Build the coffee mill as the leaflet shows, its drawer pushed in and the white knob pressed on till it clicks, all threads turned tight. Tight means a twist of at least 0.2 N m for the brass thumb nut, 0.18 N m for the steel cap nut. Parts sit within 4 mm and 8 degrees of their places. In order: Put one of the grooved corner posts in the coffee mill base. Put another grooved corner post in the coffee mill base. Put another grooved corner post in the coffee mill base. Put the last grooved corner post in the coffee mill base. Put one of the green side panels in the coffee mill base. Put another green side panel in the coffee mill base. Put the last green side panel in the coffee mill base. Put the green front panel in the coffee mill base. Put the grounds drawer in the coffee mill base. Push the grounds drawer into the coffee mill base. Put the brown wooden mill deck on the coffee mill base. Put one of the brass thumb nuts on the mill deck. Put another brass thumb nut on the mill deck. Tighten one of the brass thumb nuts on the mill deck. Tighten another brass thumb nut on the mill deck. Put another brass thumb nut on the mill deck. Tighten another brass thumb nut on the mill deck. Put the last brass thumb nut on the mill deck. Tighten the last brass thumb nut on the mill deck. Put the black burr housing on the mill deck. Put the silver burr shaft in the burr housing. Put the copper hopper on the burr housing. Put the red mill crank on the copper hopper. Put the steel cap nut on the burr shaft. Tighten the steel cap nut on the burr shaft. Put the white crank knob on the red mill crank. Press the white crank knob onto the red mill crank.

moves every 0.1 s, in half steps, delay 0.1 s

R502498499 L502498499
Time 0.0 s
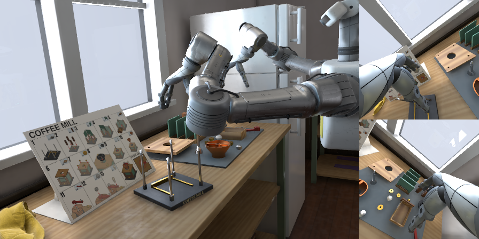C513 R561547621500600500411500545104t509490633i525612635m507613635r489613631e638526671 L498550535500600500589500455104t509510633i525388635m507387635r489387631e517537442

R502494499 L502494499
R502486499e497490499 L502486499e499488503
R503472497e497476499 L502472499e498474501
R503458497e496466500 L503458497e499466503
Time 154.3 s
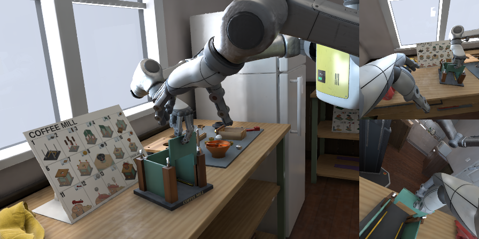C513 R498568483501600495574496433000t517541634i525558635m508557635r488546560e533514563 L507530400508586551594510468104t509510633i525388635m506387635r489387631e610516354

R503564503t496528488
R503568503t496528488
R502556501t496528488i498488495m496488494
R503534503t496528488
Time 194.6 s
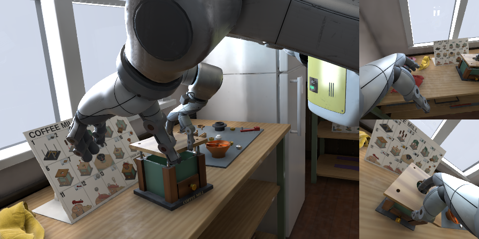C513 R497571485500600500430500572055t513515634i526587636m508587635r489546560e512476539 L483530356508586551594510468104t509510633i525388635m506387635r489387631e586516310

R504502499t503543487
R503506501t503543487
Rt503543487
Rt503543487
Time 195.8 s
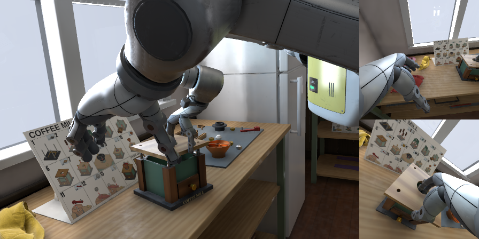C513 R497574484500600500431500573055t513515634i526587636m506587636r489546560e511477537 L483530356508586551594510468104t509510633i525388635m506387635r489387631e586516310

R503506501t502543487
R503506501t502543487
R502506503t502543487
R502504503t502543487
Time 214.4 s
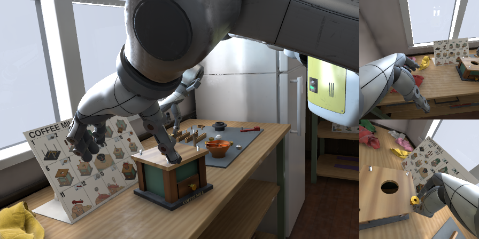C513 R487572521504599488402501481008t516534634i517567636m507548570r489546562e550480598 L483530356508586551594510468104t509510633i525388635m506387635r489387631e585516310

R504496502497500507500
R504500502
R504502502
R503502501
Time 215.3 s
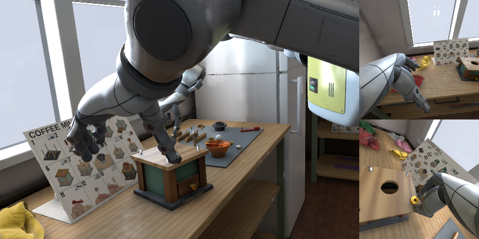C513 R487572521501599487402498481008t516534634i517567636m507548570r489546563e551481599 L483530356508586551594510468104t509510633i525388635m506387635r489387631e585516310

R503504501496500505500
R504506502
R504508502
R501508502
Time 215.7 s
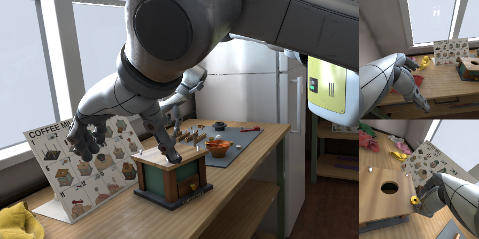C513 R487573521498599485402495481008t516534634i517567636m507548570r489546563e551482600 L483530356508586551594510468104t509510633i525388635m506387635r489387631e585516310

R501508502
R503506501
R503506501
R503508501
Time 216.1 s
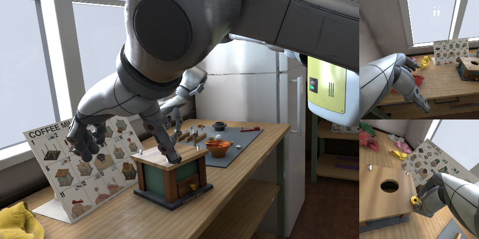C513 R487575521498599485402495481008t516534634i517567636m507548570r489546563e551483599 L483530356508586551594510468104t509510633i525388635m506387635r489387631e585516310

R503506501
hold
Rt502507499i501493498
Rt502509498i501491497m500500499r500500499
Rt502510498i501490497m500500498
R504502499509508499500t502513496i501488496r500501498
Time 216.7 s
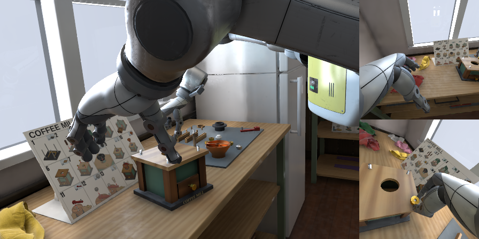C513 R487576521498599485402495481007t516534634i517566635m507548570r489546562e550484599 L483530356508586551594510468104t509510633i525388635m506387635r489387631e585516310

R511498498526522495500t502514496i502487496
R509496496528552491500t502513496e432498449
R508498497514588493500t501511497m500501499e417510430
R506498498506612498500i502485495
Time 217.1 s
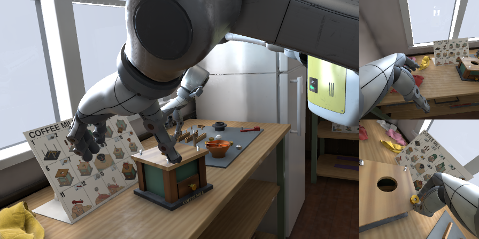C513 R488576521500600497400500500005t516536633i517567635m507548568r489547560e543484594 L483530356508586550594510468104t509510633i525388635m506387635r489387631e585516310

R504496499503620501500
R502498499503620501500t502513496i502488496
R500498500504620499500e435536421
R497498499502620499500t502514496i501492498e444506417
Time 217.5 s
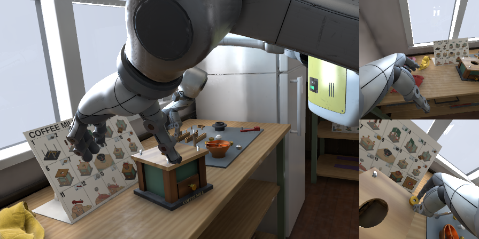C513 R489576521500600499434501575006t516533634i517562634m507549567r489547560e527490579 L483530356508586550594510468104t509510633i525388635m506387635r489387631e585516310

R494498499503622501500i500496499e453478416
R491498501503622501500t501515496i501494498e466474431
R486498504503622501500t501516495e478498457
R487498509501622502500t501516495i501493497e489524483
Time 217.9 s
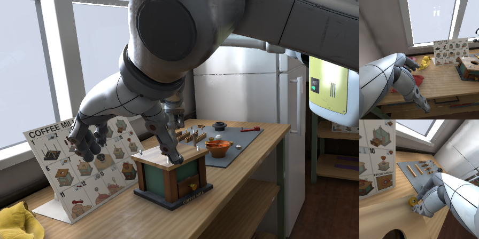C513 R490576520501600499515500599006t515532634i518560634m507549567r489547560e518489563 L483530355508586551594510468104t509510633i525388635m506387635r489387631e585516310

R491498511501622502500t501515496
R493498512501624502500t501515496
R497498514500622500500t501515496
R499498517500622500500t501516496
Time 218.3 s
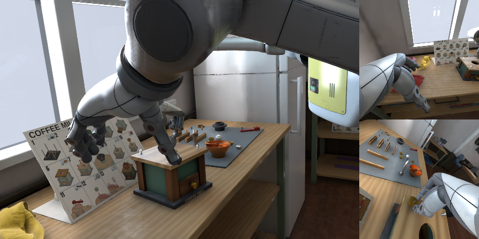C513 R488576519500600500586500550006t515531634i518559633m507549567r489547560e517495563 L483530355508586551594510468104t509510633i525388635m506387635r489387631e585516310

R502498521500622500500t502516496
R504500524500624500500t502517495
R507500524500624500500t502518495
R508498516500624500500t501516495
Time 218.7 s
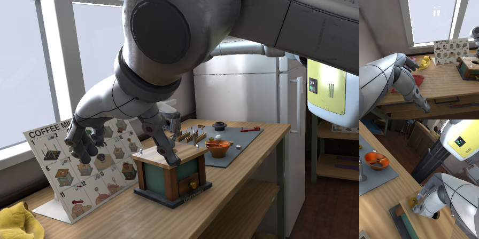C513 R487576519500600500594501465007t515531635i518560634m507549567r489547560e525501576 L483530355508586551594510468104t509510633i525388635m506387635r489387631e586516310

R507498510499622498500t501515496
R508498504497622499500t501515496
R512498504498622501500t501516496
R514498503498614501500t502517495
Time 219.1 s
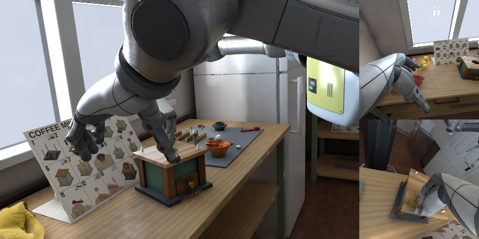C513 R486576521500600501531501405007t515531635i518559633m507549567r489547560e540500594 L482530356509586551594510468104t509510633i525388635m506387635r489387631e586516310

R517498501497602499500t502517495e546450529
R517498496497590499500t502518495e521434506
R515498490497560499500t502518495
R513496487496526501500t502518495
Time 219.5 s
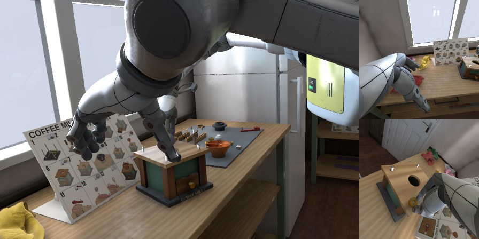C513 R487576523500600502457501410008t515530635i518558633m507549567r489547560e550489600 L483530357508586550594510468104t509510633i525388635m506387635r489387631e586516310

Rt502518495
Rt502519495
R508498487t502516496i501496499
Rt500507499i500499500
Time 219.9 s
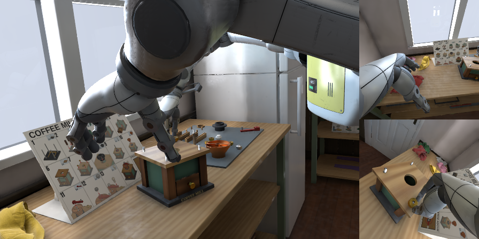C513 R487576523500600500447500415008t515528635i518557633m507549567r489547560e551486600 L483530357508586550594509468104t509510633i525388635m506387635r489387631e586516310

R508500487500498500500t500501500i500501500
R507500488500490500500t500501500
R506500491499480498500t501502500i500501500
R504502495499450498500t501504499i500502500
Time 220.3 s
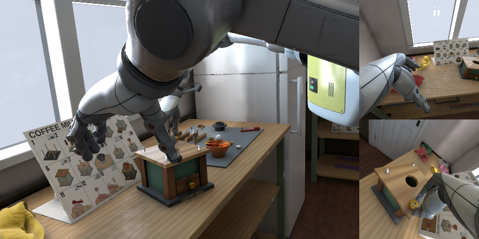C513 R488576522500600501452500412015t514522636i518558633m507549567r489547560e551487600 L483530356508586551594510468104t509510633i525388635m506387635r489387631e586516310

R503502498500416500500t501503499i500503500
R502500499499394498500t500501498i499509501m500500502r500499502
R501498497499386498500t500501499i498512502m500498504r500498505
R501496497497386499500t500501499i498511502m500498508r500499506
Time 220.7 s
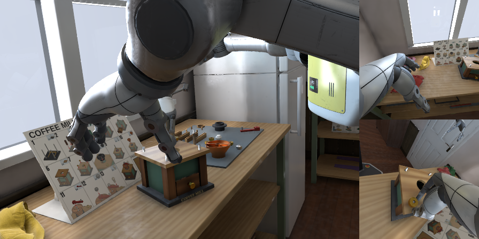C513 R488576521500600501514501401016t514524634i518564633m507549569r489546562e545497598 L483530356508586550594510468104t509510633i525388635m506387635r489387631e586516310

R502496499499386498500t500502500i499507501m500499504r500499506
R503496501502384499500i499504501m500500502r500499505e419506415
R502496499502384499500m500499504r500498504
R502496499502386499500t500501500i500501500
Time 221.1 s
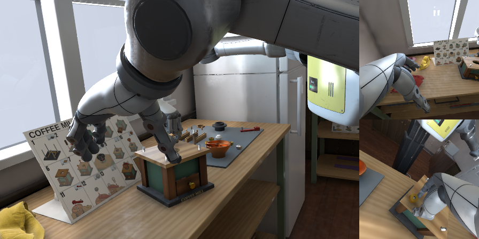C513 R488576521499600499583500445019t514525634i516574635m507547574r489544569e530502584 L483530356508586550594510468104t509510633i525388635m506387635r489387631e586516310

R503498501502384499500
R503498501503384501500m499500502r500500501
R503496501503384501500m499501502e466470438
R501498504503386501500e474456447
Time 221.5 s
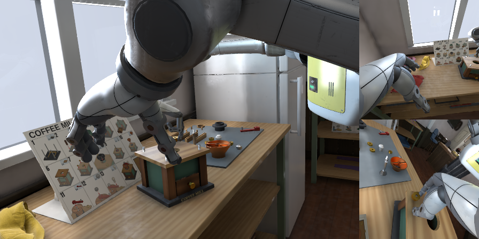C513 R488576520500600499597501526020t515526634i515579636m507546578r489543571e520499569 L483530356508586551594510468104t509510633i525388635m506387635r489387631e586516310

R499498506503386501500i502494500e482444455
R497498507503384501500i502491499
R497498502502384499500i502488499m500500501e499452484
R498498501500386500500i502487498
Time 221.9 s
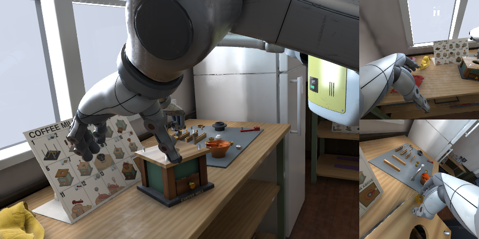C513 R488576521500600500544500590022t515526634i516581636m506547580r489543571e517489561 L483530356508586551594510468104t509510633i525388635m506387635r489387631e585516310

R500496500500386500500i502488498
R502496499500384500500
R506498501500384500500i500496500
R504498502500384500500i499501501
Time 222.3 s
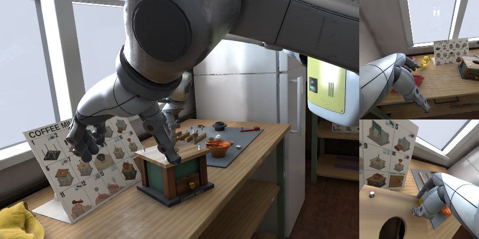C513 R488576521501600500462500592015t515526634i518569634m507547580r489543571e520480564 L483530356508586551594510468104t509510633i525388635m506387635r489387631e586516310

R502498503498386501500i499505501
R502498503498386501500i499506500
R504498502498386501500i499504500
R504498502498392501500e566478562
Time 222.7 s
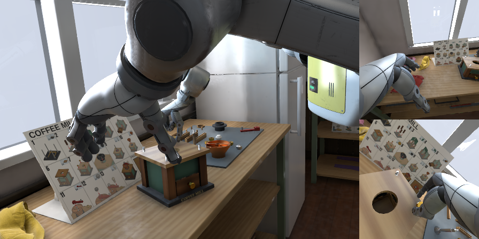C513 R488576521501600501406501533018t515526634i517574635m507547580r489543571e530474578 L483530356508586551594510468104t509510633i525388635m506387635r489387631e585516310

R502496503498402501500
R499496506497434502500
R497496507497472502500t501504500
Rt501507499
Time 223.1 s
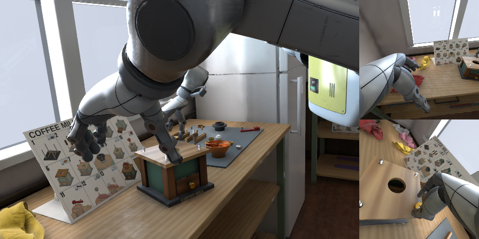C513 R489576521500600500403500475024t514521635i516575635m507547580r489543571e541470588 L483530356508586551594510468104t509510633i525388635m506387635r489387631e585516310

Rt502509499
Rt502510499
Rt501508499i500501500
Rt501505499i500497500
Rt501504499i500496500
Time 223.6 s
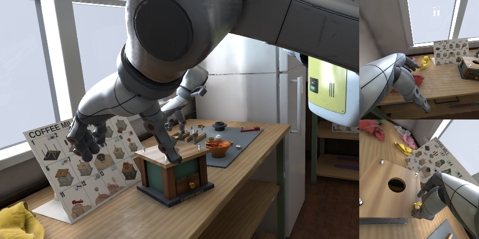C513 R489576521500600500403500474024t514520635i516575635m507547580r489543571e542470588 L483530356508586551594510468104t509510633i525388635m506387635r489387631e585516310

hold
Rt501503499i500496500
Ri500496500
Rt501503500i500496500
Rt500502500i500496500
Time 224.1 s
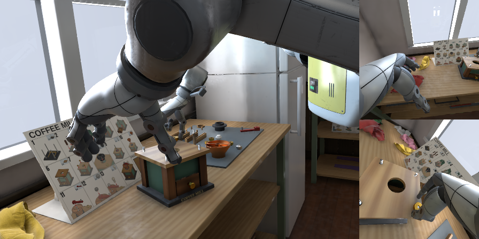C513 R488576521500600500403500474023t513518634i517569635m507547580r489543571e542470588 L483530356508586551594510468104t509510633i525388635m506387635r489387631e585516310

Ri500496500
Ri500496500
Ri500495500
Ri500495500
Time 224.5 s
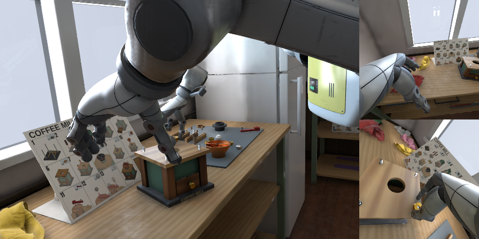C513 R488576521500600500403500474021t513518634i517564635m507547580r489543571e542470588 L483530356508586551594510468104t509510633i525388635m506387635r489387631e585516310

Ri501495500
Ri501495500
Ri501495500
Rt501507499i500498499
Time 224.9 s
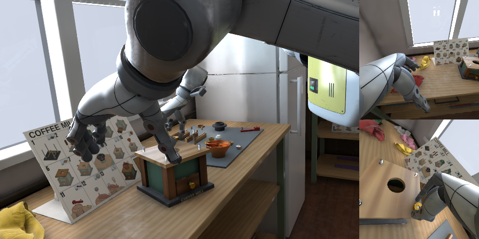C513 R488576521500600500403500474018t513518634i518558636m507547580r489543571e542470588 L483530356508586551594510468104t509510633i525388635m506387635r489387631e585516310

Rt501512498i501494497m500500498r500501498
Rt502517497i502491495m500500496r500500497
Rt502518497i502491496r500500497
Rt501517497m500500497r500500497
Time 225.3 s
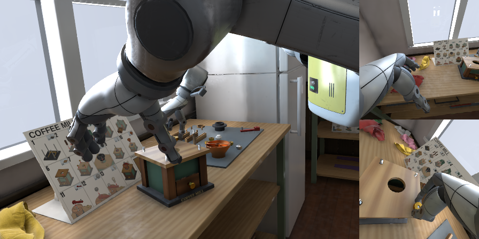C513 R489576521500600500403500474014t514520634i519553633m507547577r489544569e542470588 L483530356508586551594510468104t509510633i525388635m506387635r489387631e585516310

Rt501517497m500500497r500500497
R499498503500526500500t501517497m500500497r500500497
R498498504500564500500t501517497m500500497r500500497e466516475
R498498501500592500500t501516498m500500497r500501497
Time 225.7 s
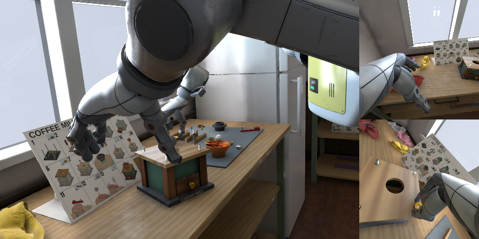C513 R488576521500600500401500488012t514521634i519553634m507547574r489544565e541471588 L483530356508586551594510468104t509510633i525388635m506387635r489387631e585516310

R499498498501608502500t501515497m500500497r500501497
R500498500503616501500t502516497i501490496m500500497r500501497e424526419
R503498501503618501500t501512498i501490497m500501497r500501498
R504498502503618501500t500509498i500494498
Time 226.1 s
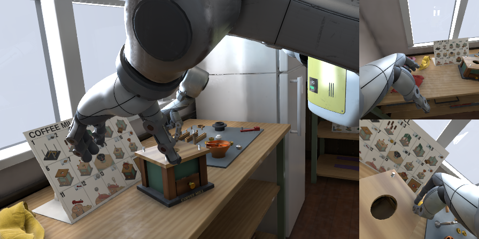C513 R488576521500600499422501562000t516533632i520546631m507547570r489545561e529475576 L483530356508586551594510468104t509510633i525388635m506387635r489387631e585516310

R504500502502618499500t500507499i501495499m500501498r500502499
R504500502502618499500t499497502i498510504m500500502r500500502e462540446
R503498501502608499500t500500502i498509504m500499512r500498511
R503498501500564500500t501504501
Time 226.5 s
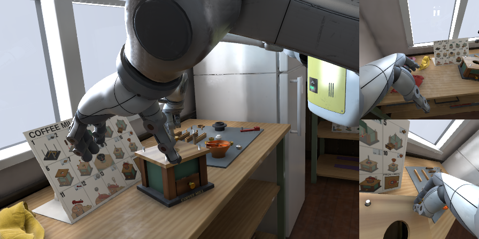C513 R488576521500600500496500600000t516533634i520549634m507548570r489546562e519483564 L483530356508586550594510468104t509510633i525388635m506387635r489387631e585516310

Rt501507500r500499507
Rt501507500
R505498504t501506500
Rt501506500
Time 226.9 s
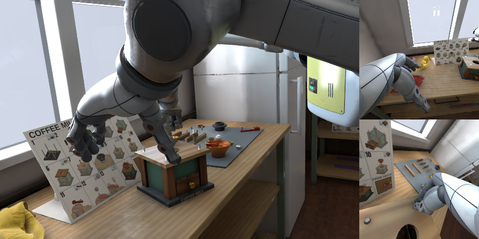C513 R487576521499600500514500599000t516538635i519551634m507547580r489544571e518486562 L483530356508586551594510468104t509510633i525388635m506387635r489387631e586516310

Rt501508499
Rt501505499i500502501
R505498504t501505498
Rm500500499r500500499
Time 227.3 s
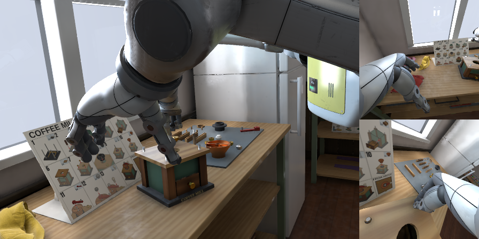C513 R487576521500600500514500599000t517540635i519552635m507547580r489544571e518486562 L483530356508586551594510468104t509510633i525388635m506387635r489387631e586516310

Rt501508498i500499500m500500498r500500498
Rt501507498m500500497r500500497
R508500504500500500500t500502499i499504501m500500499r500500499
R512498507500498500500t499493499i498515502m500500501r500500501
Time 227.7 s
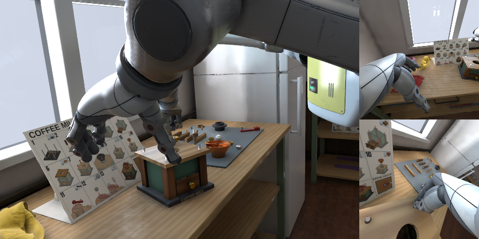C513 R487576521500600500514500599000t517540635i519552634m507547578r489544569e517486562 L483530356508586551594510468104t509510633i525388635m506387635r489387631e586516310

R512498507500490500500t498487499i497526502m500500503r500500502
R511498505502476499500t498488499i496531502r500500502
R512500507502444499500i497530499
R512502507499410498500i497525498
